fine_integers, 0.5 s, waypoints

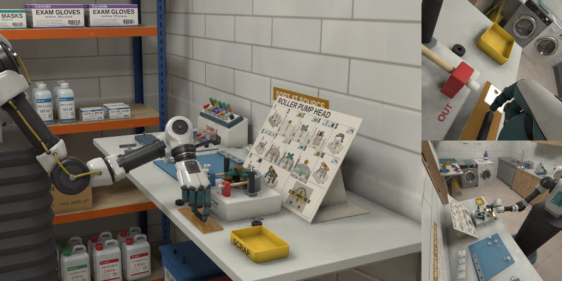R 467 -410 23, 0 0 -100, -3 -100 0, 35, tips 15 13 124, 15 81 126, 6 45 62, -10 42 56, -22 41 51. Base. Camera -99 -1666 554, 42 88 -24, 90 -43 0
46704,-41041,2286,-31410,415,-14,3528,1469,1268,12433,1519,8077,12557,649,4515,6243,-1011,4228,5611,-2185,4126,5073,0,0,0

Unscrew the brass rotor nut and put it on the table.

48925,-39914,9729,-31268,-2833,-2,3486,1477,1233,12432,1515,8110,12558,649,4371,7276,-997,4006,6375,-2137,3995,5796,4,13,1
